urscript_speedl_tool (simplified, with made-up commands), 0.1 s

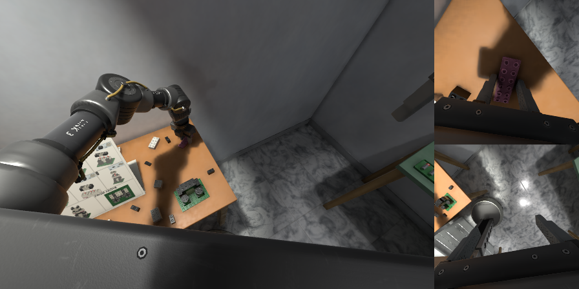R 381 216 213, 0 100 0, 100 0 8, 110. L -162 725 510, 0 100 0, 87 0 -49, 40. Camera 738, 0 83 55, 100 0 0

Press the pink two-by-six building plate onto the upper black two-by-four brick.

right: speedl(in_tool([0.000, 0.000, 0.000, 0.00, 0.00, 0.00]), a=5)
right: rq_move(0)
left: speedl(in_tool([0.000, 0.002, 0.004, 0.00, 0.00, 0.00]), a=5)
left: rq_move(161)
